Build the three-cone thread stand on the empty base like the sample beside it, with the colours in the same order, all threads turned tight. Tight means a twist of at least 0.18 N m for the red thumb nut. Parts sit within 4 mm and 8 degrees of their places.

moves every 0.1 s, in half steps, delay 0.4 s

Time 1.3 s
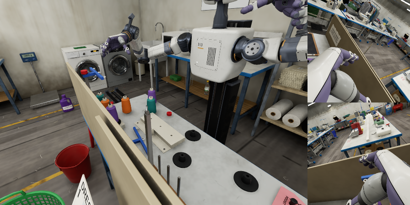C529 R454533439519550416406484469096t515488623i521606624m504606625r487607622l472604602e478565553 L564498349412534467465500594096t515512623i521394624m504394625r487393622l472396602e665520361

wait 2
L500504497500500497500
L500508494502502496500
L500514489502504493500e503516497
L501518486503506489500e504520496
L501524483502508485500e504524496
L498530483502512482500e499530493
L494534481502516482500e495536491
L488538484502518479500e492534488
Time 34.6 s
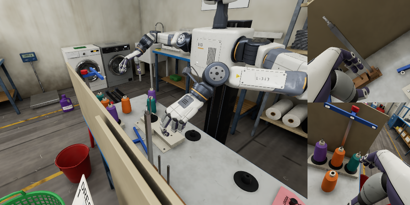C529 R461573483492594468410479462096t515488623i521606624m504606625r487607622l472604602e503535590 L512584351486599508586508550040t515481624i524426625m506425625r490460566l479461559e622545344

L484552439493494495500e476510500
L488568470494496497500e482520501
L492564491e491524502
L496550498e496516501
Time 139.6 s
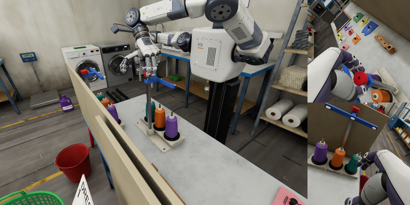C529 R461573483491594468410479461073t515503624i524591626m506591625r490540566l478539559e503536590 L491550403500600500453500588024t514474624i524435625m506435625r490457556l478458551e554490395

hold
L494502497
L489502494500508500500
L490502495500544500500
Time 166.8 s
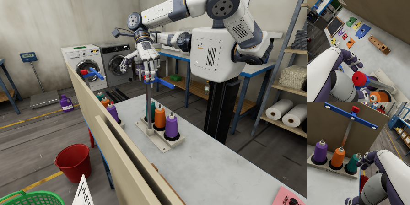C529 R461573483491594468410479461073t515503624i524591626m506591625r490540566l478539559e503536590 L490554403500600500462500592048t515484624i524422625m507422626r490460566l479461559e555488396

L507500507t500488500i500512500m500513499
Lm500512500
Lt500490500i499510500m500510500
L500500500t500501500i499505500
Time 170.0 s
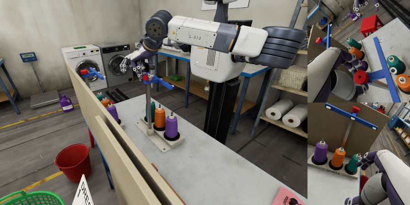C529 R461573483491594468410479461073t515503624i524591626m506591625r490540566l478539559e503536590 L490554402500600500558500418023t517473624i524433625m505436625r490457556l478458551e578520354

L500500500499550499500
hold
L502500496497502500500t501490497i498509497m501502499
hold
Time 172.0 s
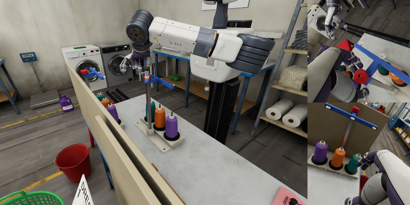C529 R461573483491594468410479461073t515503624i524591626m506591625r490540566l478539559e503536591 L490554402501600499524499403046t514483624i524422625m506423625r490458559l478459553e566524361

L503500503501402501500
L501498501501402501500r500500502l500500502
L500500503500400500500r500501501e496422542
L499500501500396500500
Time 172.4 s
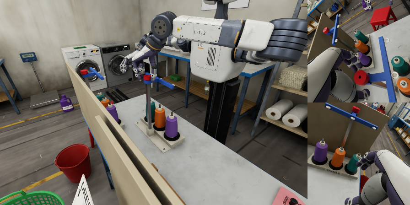C529 R461573483491594468410479461073t515503624i524591626m506591625r490540566l478539559e503536591 L490554403500600499584499445048t515485624i523422625m506422625r490459564l478460557e582516354

L499500501500390500500r500501501l501501501
L499498501500388500500e445438576
L499498501500388500500
L497498500500386500500e429458591
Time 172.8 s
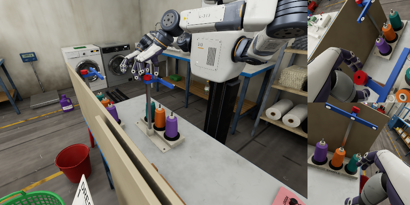C529 R461573483491594468410479461073t515503624i524591626m506591625r490540566l478539559e503536590 L491554403500600500600500509048t515485624i523422625m506422625r490459565l478460559e585501358

L499500501500384500500
L499500501500384500500
L500502503500386497500e426506579
L500502503500386497500
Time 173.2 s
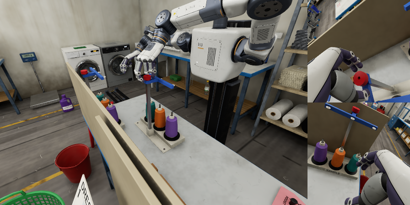C529 R461573483491594468410479461073t515503624i524591626m506591625r490540566l478539559e503536590 L491554403500600500567500574048t515485624i523422625m506422625r490460566l479461560e576489372

L500502503501402499500
L500502503500442500500
L500502500500478500500
hold
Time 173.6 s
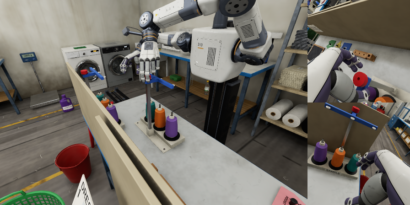C529 R461573483491594468410479461073t515503624i524591626m506591625r490540566l478539559e503536590 L490554403500600500496500600048t515485624i523422625m506422625r490460566l479461560e562486388

hold
L504498502t500497500i500503500m500503500
L506498503t500488500i500511500m500511500
Li500511500
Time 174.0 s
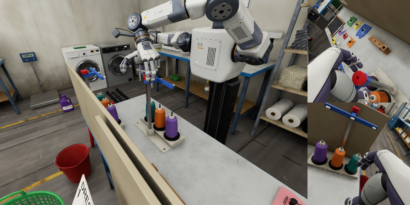C529 R461573483491594468410479461073t515503624i524591626m506591625r490540566l478539559e503536590 L490554403500600500461500592048t515485624i523422625m506422625r490460566l479461560e555490395

Lt500489500i500511500m500511500
Lt500499500i500501500m500501500
L500500500t501493498i500503499m500502499r500500498l500499498
Lt502484495i499506498m500504497r500500497l500500497
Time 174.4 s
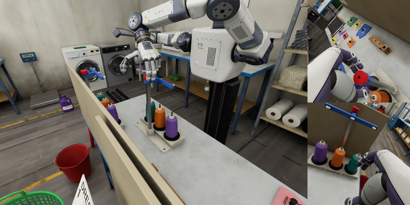C529 R461573483491594468410479461073t515503624i524591626m506591625r490540566l478539559e503536590 L491554403500600500462500592035t515479624i524428625m506429625r490460566l479461560e555489394

Lt502482495i499508498m500507497l501500497
Lt501483495i499510497m500509497r500500497l501500497
Lr500500497
L494500497t501487496i499509498m500507498l500500497
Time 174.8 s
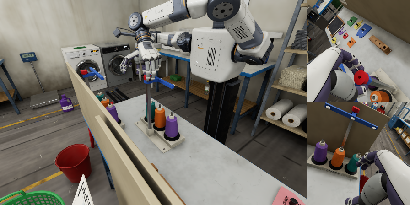C529 R461573483491594468410479461073t515503624i524591626m506591625r490540566l478539559e503536590 L491554403500600500462500592026t515474624i524432625m506433625r490460565l479461559e555489394

L492500494500506500500t501489498i499507499m500505499r500500497
L493500495501542499500l500500498e520486487
L497500497501582499500r500500497l500499498e545476464
L500500500500608500500t501488497r499499498
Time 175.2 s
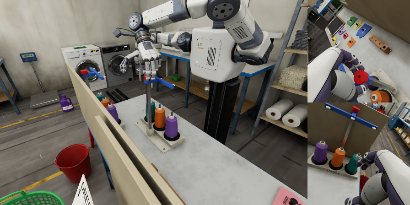C529 R461573483491594468410479461073t515503624i524591626m506591625r490540566l478539559e503536590 L491554403500600500462500592024t515472624i524433625m506434624r491460562l479461556e555489394

L501500499500612500500
L500500500501612501500t501487496r499499499l500499499e571500421
L500502500501612501500t501485496i498508498m500506498r500499499
L501500501500612500500t500487496i498507498m500505498l500499499e571526415
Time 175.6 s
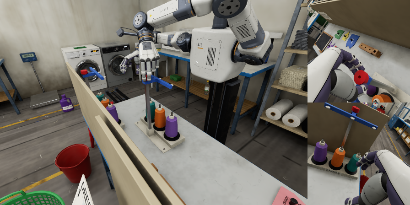C529 R461573483491594468410479461073t515503624i524591626m506591625r490540566l478539559e503536590 L490554403501600500496500600025t515473624i524433625m506434625r491460559l479460553e559487392

L501500499500612500500t500485496i498508498m500506498r500499499l500499499
L501500499500610500500t501483495i499509497m500507497r500499499e560554423
L500502497501608501500i499510497m500508497
L499500499501604501500r500498499
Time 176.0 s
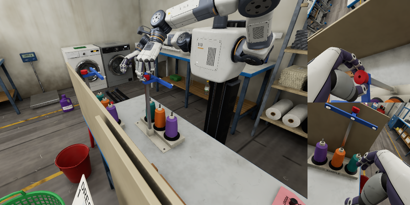C529 R461573483491594468410479461073t515503624i524591626m506591625r490540566l478539559e503536590 L490554403500600500566500575024t516473624i524433625m506434625r490459557l478459552e572487377

L499500499500600500500
L499500499500600500500
L500500500500600500500
L499500499500600500500t500483495i499509498m500507498
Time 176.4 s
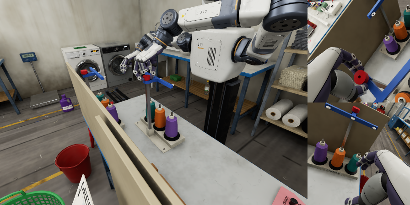C529 R461573483491594468410479461073t515503624i524591626m506591625r490540566l478539559e503536591 L490554403500600500599500511024t516473624i524433625m506435624r490458556l478458551e584497361

L500500500500604500500t500484495m500506498
L499500501500610500500t499488497i499506499m500504499e431550523
L499502501500616500500t499489497
L499500501500614500500t500487496i499508498m500506498
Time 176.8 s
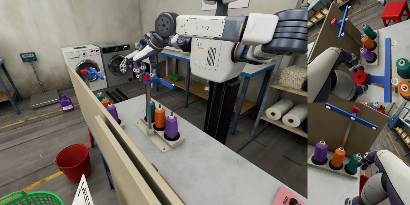C529 R461573483491594468410479461073t515503624i524591626m506591625r490540566l478539559e503536590 L490554402500600500585500447024t516473624i524433625m506435624r490457556l478458551e584512354

L500500503500614500500t500485496i499509498e410508567
L501500501500596500500t500483495i499510497m500508497
L501500501500560500500
Lt501481495i498511497m500509497
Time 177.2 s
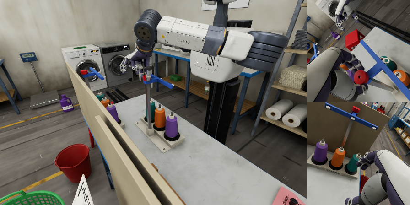C529 R461573483491594468410479461073t515503624i524591626m506591625r490540566l478539559e503536590 L490554402500600500526500404025t515473624i524432625m506434625r490457556l478458551e571523357

Lt501483495i498510497m500508497
L501500499497500500500t501487497i498507498m500506498
hold
hold
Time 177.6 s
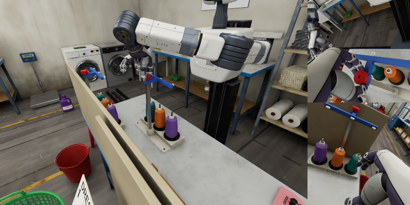C529 R461573483491594468410479461073t515503624i524591626m506591625r490540566l478539559e503536590 L490554403500600501473501404024t515472624i524433625m506434625r490457556l478458551e557524368

hold
hold
L499500499500502500500t501488497m500505498
L500500500500504500500t500495499i500503499m500502499
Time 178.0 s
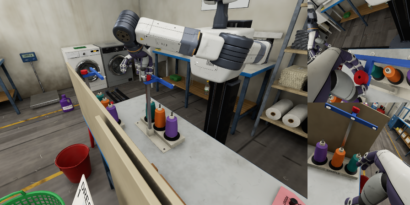C529 R461573483491594468410479461073t515503624i524591626m506591625r490540566l478539559e503536590 L490554402500600500473500404024t515473624i524433625m506434625r490457556l478458551e557524369

L500500500500504500500t500501500i500499500m500499500
L500500500500496500500t500503500i500497500m500497500
L500500500500458500500t500505500i500495500m500495500
L501500499500418500500t500510500i500489500m500488500r500502504l500501503e567500440
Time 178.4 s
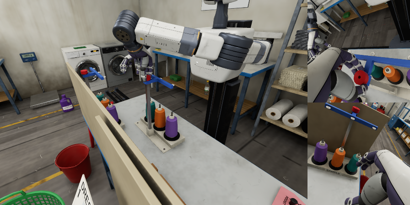C529 R461573483491594468410479461073t515503624i524591626m506591625r490540566l478539559e503536590 L490554402500600500472500404025t515473624i523433625m506434625r490457556l478458551e556524369

L504500499500392500500i500492500m500490500r500501503
L504500499501386501500t500506500m500494500r500502507l501502506e599480436
L504500502501386501500r500501504l500501503
L503498503501386501500r500500504l500500503
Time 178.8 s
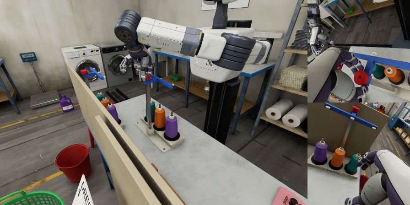C529 R461573483491594468410479461073t515503624i524591626m506591625r490540566l478539559e503536590 L490554403500600500487500401033t515477624i524429625m506430625r490457556l478458551e558524368

L501498504501392501500r500500502l500500502e567432487
L501498501501398501500r500500502
L501498501501400501500r500500502e533410521
L501500501500400500500r500500502l501500501
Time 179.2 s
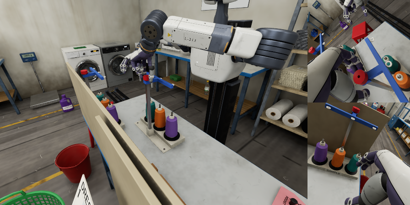C529 R461573483491594468410479461073t515503624i524591626m506591625r490540566l478539559e503536590 L490554402501600500559499420047t514484624i524422625m506422625r490459562l478460556e575521356

L500500503500398500500r500501501
L499500501500396500500r500501501e477422557
L499498501500392500500l500501501
L499498501500386500500e446434583
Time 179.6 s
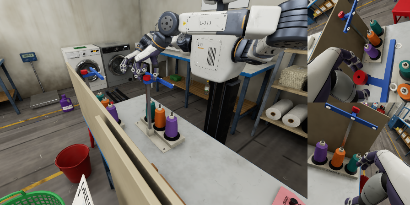C529 R461573483491594468410479461073t515503624i524591626m506591625r490540566l478539559e503536591 L491554403500600500597500476048t514485624i524422625m506422625r490459565l478460558e586507355

L499500501500386500500
L499500501500384500500e428462593
L499500501500384500500
L499500501499384499500
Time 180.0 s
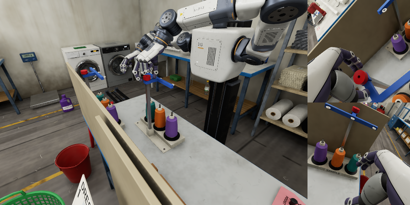C529 R461573483491594468410479461073t515503624i524591626m506591625r490540566l478539559e503536590 L491554403500600500589499545048t514485624i524422625m506422625r490460566l479461559e582492366

L500502503500384497500e426508579
L500502503501386499500
L500500503501404499500
L500500503500442500500e464528520
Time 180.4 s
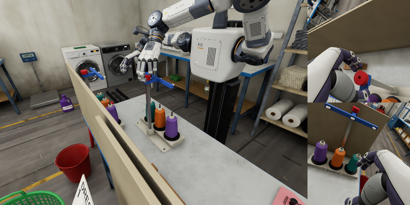C529 R461573483491594468410479461073t515503624i524591626m506591625r490540566l478539559e503536590 L491554403499600500533500595048t514485624i524422625m506422625r490460566l479461560e570484382

L500502500500478500500
hold
hold
Lt500496500i500503500m500503500
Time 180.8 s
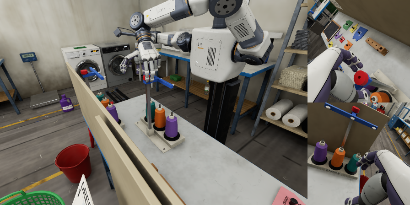C529 R461573483491594468410479461073t515503624i524591626m506591625r490540566l478539559e503536590 L490554403500600500464500593048t515485624i524422625m506422625r490460566l479461560e557487395

Lt500488500i500512500m500511500
Lm500511500
Lt500489500i500512500m500511500
Lt500490500i500505500m500507500
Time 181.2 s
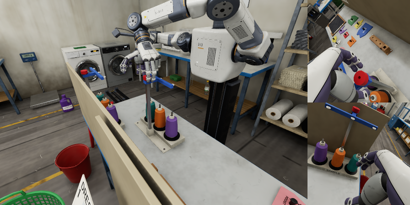C529 R462573483491594468410479461073t515503624i524591626m506591625r490540566l478539559e503536590 L491554403499600500460500591048t515485624i524422625m506422625r490460566l479461560e555489396

Lt501498500i500502500m500501500
Lt502485495i499507497m500505497r500500498l500499498
Lt503473489i498513495m499511494r500500497l501500497
L500500500500502500500t504467486i497517494m499515493l501499497
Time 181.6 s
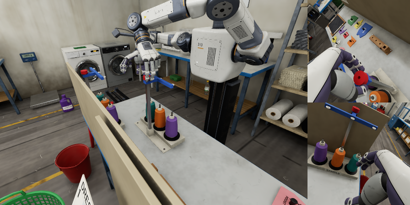C529 R461573483491594468410479461073t515503624i524591626m506591625r490540566l478539559e503536590 L490554403499600500460500592027t514475625i524433626m506434625r490460566l479461560e555489396

L500498500500536500500t503469488r500500497l501499497
L500498500500578500500t503469488i497518494m500515494r500500497
L501498499500610500500l500500498e563476442
L501498499500618500500r500500497l500500498
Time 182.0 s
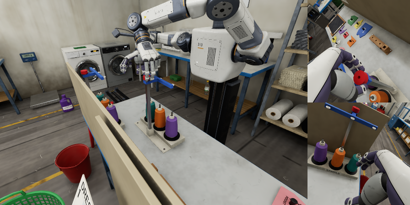C529 R461573483491594468410479461073t515503624i524591626m506591625r490540566l478539559e503536590 L490554403500600500460500592024t515472624i524434625m506434624r490460564l479461557e555489395

L500500497500620500500e574496421
L499500499500618500500r500499497l500499498
L499500499500618500500
L500500500501616501500e570548411
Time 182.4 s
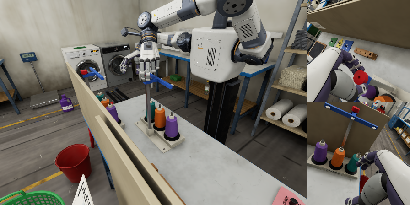C529 R461573483491594468410479461073t515503624i524591626m506591625r490540566l478539559e503536591 L490554403500600500512500599023t515472624i524434625m506435624r491460561l479460555e561486389

L499500499501614501500r499499498l500499498
L499500499500608500500
L499500499500604500500e532568443
L499500499501600501500t501469487r500498499e513580452
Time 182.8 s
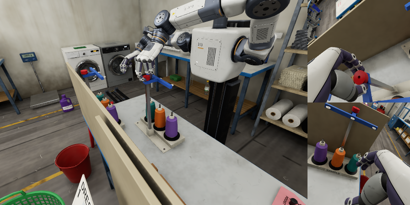C529 R461573483491594468410479461073t515503624i524591626m506591625r490540566l478539559e503536591 L490554403501600500579500561023t516472624i524434625m506435624r491459558l479459552e575488373

L500500500501600501500e492610456
L499500499500602500500e467630468
L500500497500606500500
L499500499500612500500
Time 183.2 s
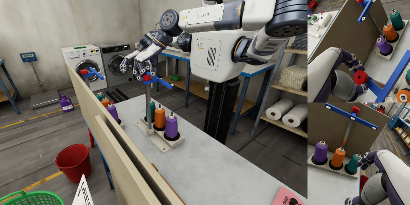C529 R461573483491594468410479461073t515503624i524591626m506591625r490540566l478539559e503536591 L490554403501600500600499492023t516472624i524434625m506435624r490458556l478458551e585500359

L500500503500614500500
L500500503500602500500
L500500503500584500500
L500500500500572500500e443494542
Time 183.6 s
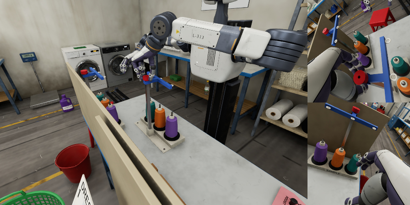C529 R461573483491594468410479461073t515503624i524591626m506591625r490540566l478539559e503536590 L490554402500600500572500430023t516472624i524434625m506435624r490457556l478458551e580522353

L501498501500566500500
L501498501499546501500t499469487
hold
hold
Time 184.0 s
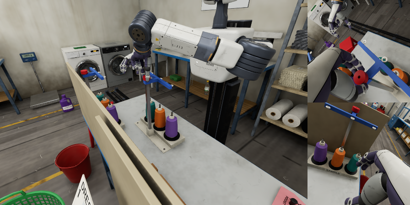C529 R461573483491594468410479461073t515503624i524591626m506591625r490540566l478539559e503536590 L490554402500600500516500401023t516472624i524434625m506435624r490457556l478458551e567529359

hold
Lt497469488
hold
L501498501500502500500
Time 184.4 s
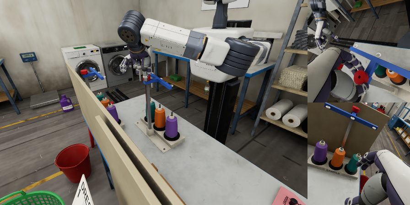C529 R461573483491594468410479461073t515503624i524591626m506591625r490540566l478539559e503536590 L490554402500600500490500400023t518472624i524434625m506436624r490457556l478458551e560527365

Lt496469488m500513495
hold
hold
hold
Lt496468487
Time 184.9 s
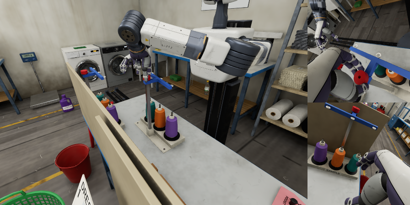C529 R461573483491594468410479461073t515503624i524591626m506591625r490540566l478539559e503536590 L490554402500600500490500400023t518472624i524434625m506436624r490457556l478458551e560527365

hold
hold
hold
hold
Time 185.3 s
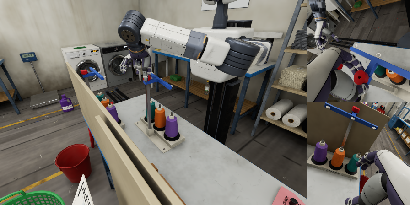C529 R461573483491594468410479461073t515503624i524591626m506591625r490540566l478539559e503536590 L490554402500600500490500400023t517473624i524434625m506436625r490457556l478458551e560527365

hold
hold
hold
Lt496469487i498517495
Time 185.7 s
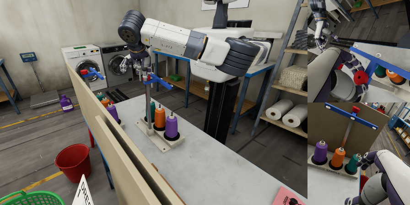C529 R461573483491594468410479461073t515503624i524591626m506591625r490540566l478539559e503536590 L490554402500600500490500400023t516473624i524434625m506435625r490457556l478458551e560527365

hold
hold
hold
hold
hold
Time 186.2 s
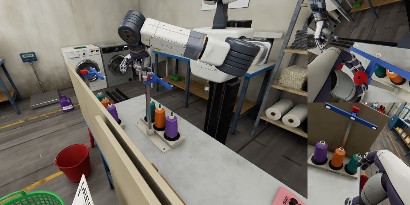C529 R461573483491594468410479461073t515503624i524591626m506591625r490540566l478539559e503536590 L490554402500600500490500400023t515473624i524434625m506435625r490457556l478458551e560527365

hold
hold
hold
hold
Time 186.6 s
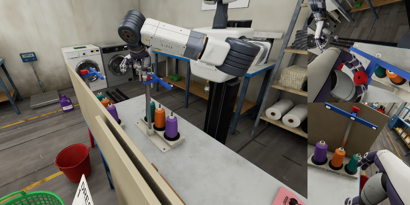C529 R461573483491594468410479461073t515503624i524591626m506591625r490540566l478539559e503536590 L490554402500600500490500400023t514473624i524435625m506435625r490457556l478458551e560527365

hold
L501500501500516500500
L501500501500530500500e479492522
L500500500500526500500
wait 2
L503500500
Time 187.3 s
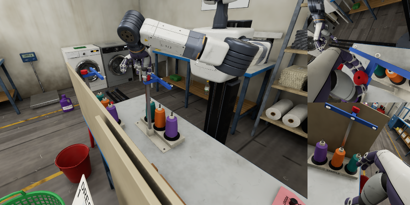C529 R461573483491594468410479461073t515503624i524591626m506591625r490540566l478539559e503536590 L490554402500600500485500401023t514473624i524435625m506435625r490457556l478458551e559527366

hold
hold
hold
hold
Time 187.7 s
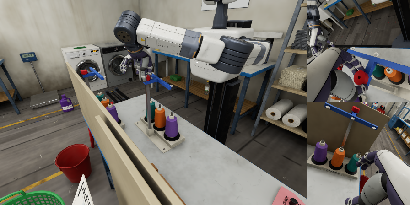C529 R461573483491594468410479461073t515503624i524591626m506591625r490540566l478539559e503536590 L490554402500600501477501403023t515473624i524434626m506436625r490457556l478458551e557526368

hold
hold
hold
hold
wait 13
